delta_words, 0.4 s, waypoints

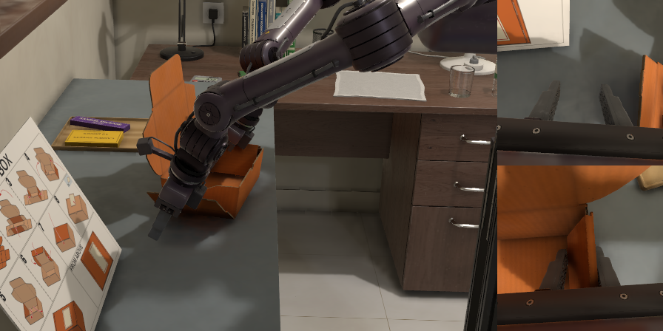R -69 708 1695, -52 85 12, 22 0 97, 32. L -147 676 1314, -39 89 22, 23 -14 96, 50. Base. Camera 739, 1 39 92, 100 -2 0

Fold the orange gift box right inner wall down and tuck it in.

R left 1 down 3 near 8 tipaway 0 close 1 L right 0 B500500500
